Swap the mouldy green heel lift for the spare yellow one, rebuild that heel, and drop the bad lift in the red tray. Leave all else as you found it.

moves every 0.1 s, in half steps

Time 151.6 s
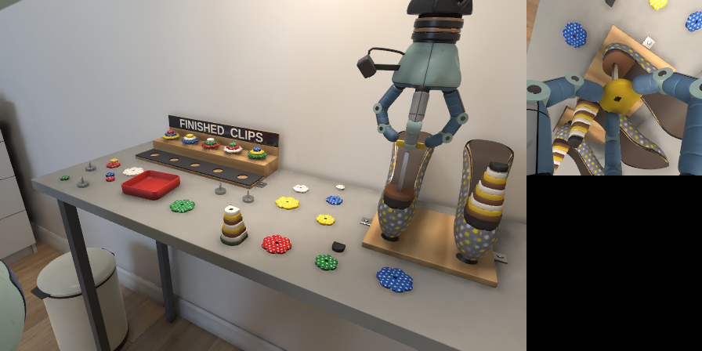C524 R558535368499600499544501590038t500479630i527513633m474512632e476461347

R498500499507502495500m509499496
R498502499515502492500
R497502496521504491500
R496502495523504490500
R497500496520502492500
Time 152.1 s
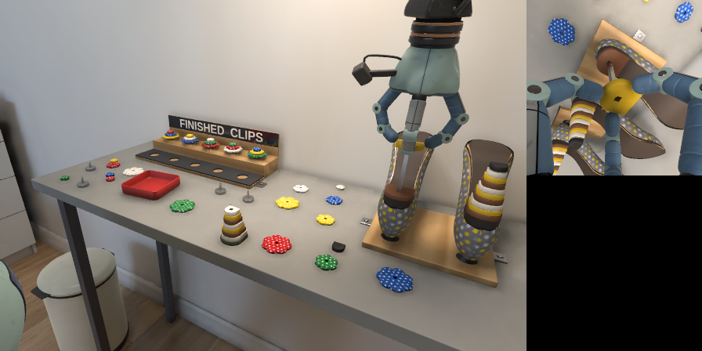C524 R558536368506599513546485588038t500479630i527513633m474513632e472453344

R499500497514502494500
R499502497
hold
hold
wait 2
R500504500
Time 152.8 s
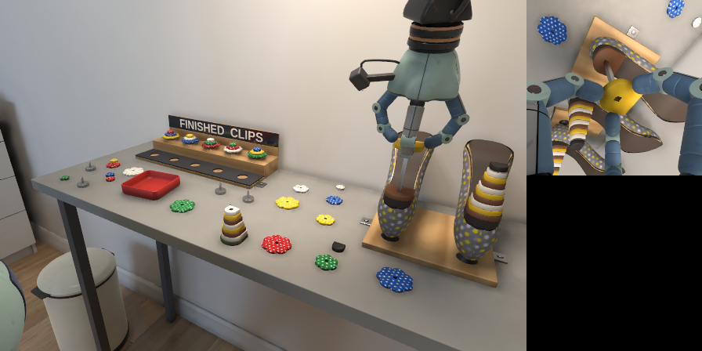C524 R557536368509598519546479586038t500479630i527513633m474513632e470450342

R500506500
R500508500
R500510500
R500510500501500498500
R500508500
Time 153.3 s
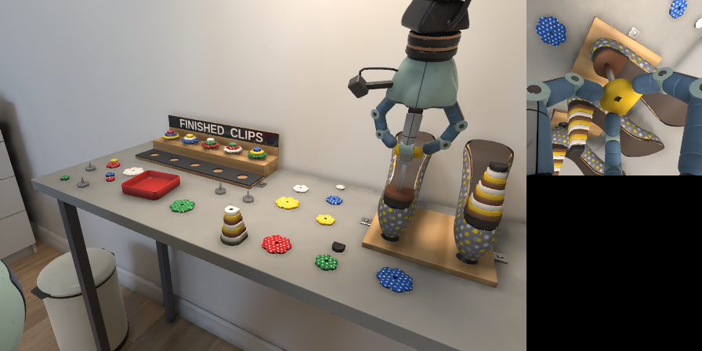C524 R557538368510598520546478586038t500479630i527512633m474513632e471451342

Rm508498497
hold
hold
R500510500
R500522500
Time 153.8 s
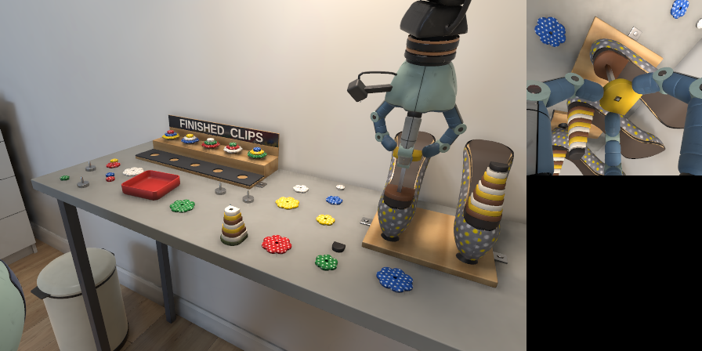C524 R557540368510598520546478586038t500479630i527512633m474513632e471451342

R500530500
R500534500
R500536500
R500536500
R500536500
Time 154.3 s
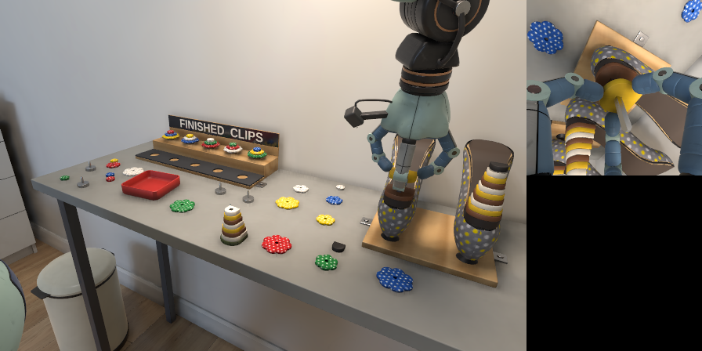C524 R558550368510598520546478586038t500479630i527512633m474513632e473454343

R500534500
R500524500
R500514500
R498506499i490498496
hold
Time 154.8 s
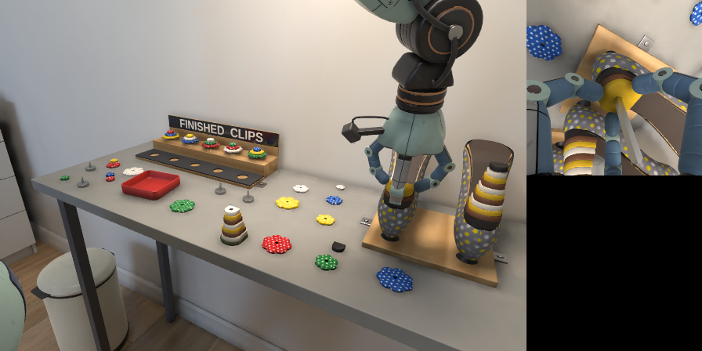C524 R557554368510598520546478586038t500479630i527513633m474513632e474457343

hold
Ri493498497m506499497
Rt500501500i498499499m502500499
Rt500499500i501501500m499501500
Rt500496500i503502501m497502501
Rt500494500i505503504m495503504
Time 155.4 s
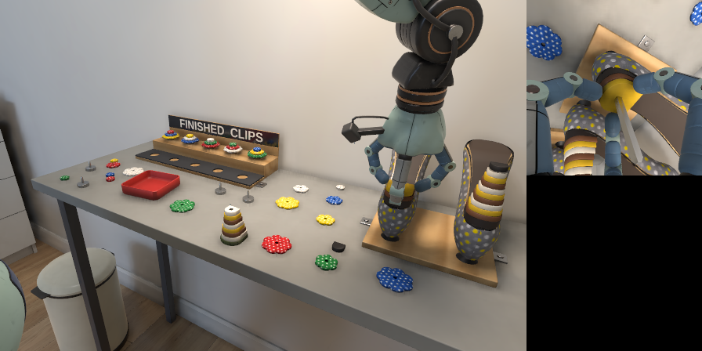C524 R557554368510598520546478586042t500477630i529514633m472514633e474456343

Rt500491503i502502502m498502502
Rt500492504i500502501m500502501
hold
Ri499501499
Rt500498500
R500498500t500499500
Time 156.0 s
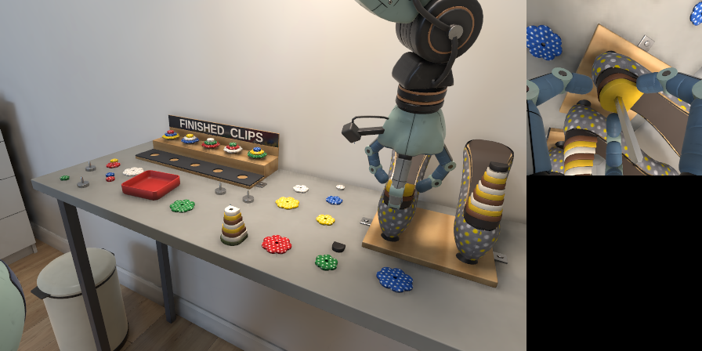C524 R557554368510598520546478586051t500467634i529516634m471516635e474456343

R502486501499500502500
R502470501
R500454500497500501500
R500442500496500503500
R500436500496500503500
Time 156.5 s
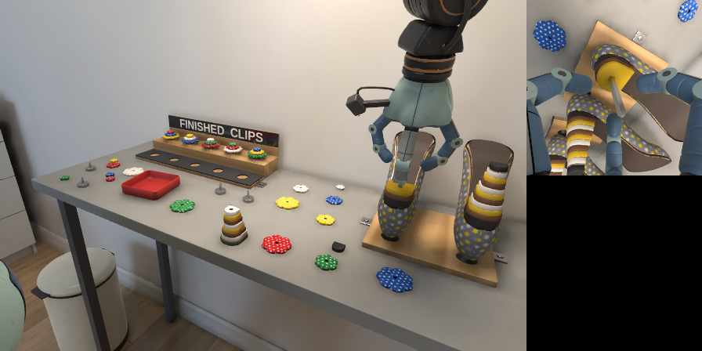C524 R557543368508598518547481586051t500467634i529516634m471516635e472454343

R500436500496500503500t500501499i499500499m501500498
R493442501497496501500t500502499i496498499m503499499
R481456501497492501500t500501499i499500499m501500499
R462472503495484502500t500502500i497498499m503498499
R442494503495474502500t500499500i501501499m499500499
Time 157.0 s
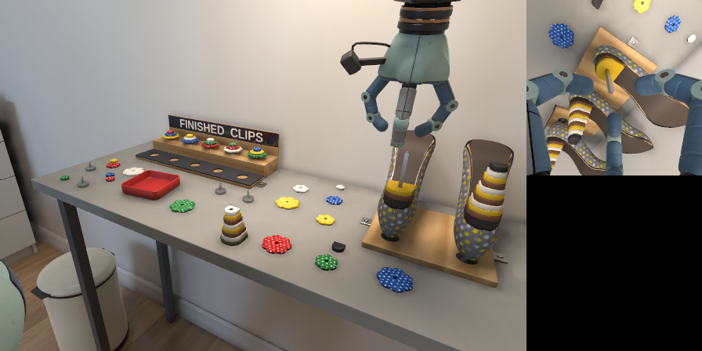C524 R551531368506599514538484591046t500469633i527515633m473515633e467447343

R430510504496470503500t500499500
R424520503495468502500
R422528502495466502500
R422532502495466502500
R424536503495466502500
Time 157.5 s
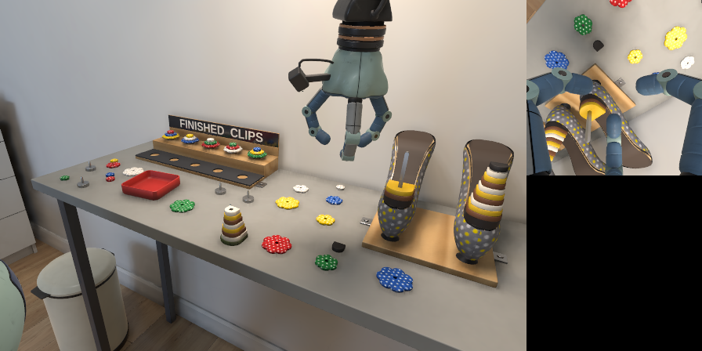C524 R530538369501599511508489599049t500468633i528516633m472516633e456436345

R421538504495466502500
R422540502493468501500
R421542504494466499500
R423542505494466499500
R421544504494466499500
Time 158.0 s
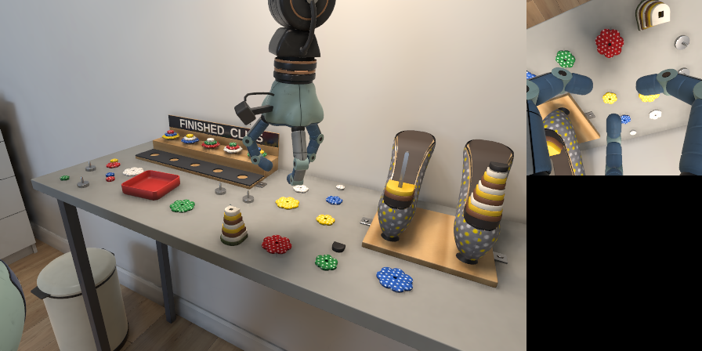C524 R508550370499600505476495597049t500468633i528516633m472516633e448431348

R422546502494466499500
R424544503496468500500
R431540502496472500500
R443534502496476498500
R461524502498482499500
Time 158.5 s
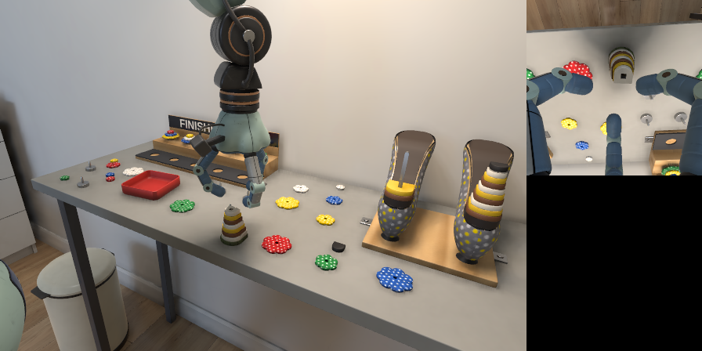C524 R490561371500600501451499587049t500468633i528516633m472516633e443429351

R475514500498490499500
R488506501
R497502501500498500500
hold
hold
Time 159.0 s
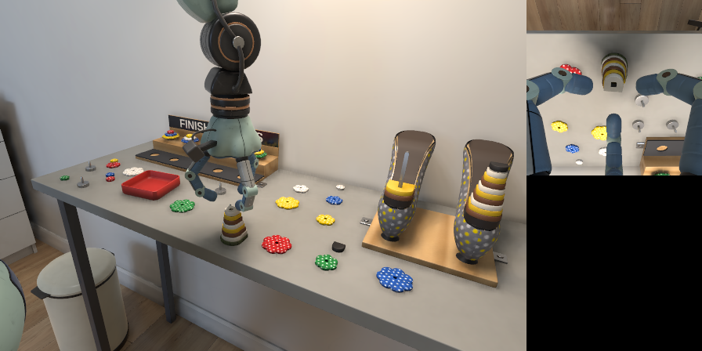C524 R488563371500600500447500585049t500468633i528516633m472516633e442429352

R499506497
R500514496500502500500
R501532498
R501550498
R500558500
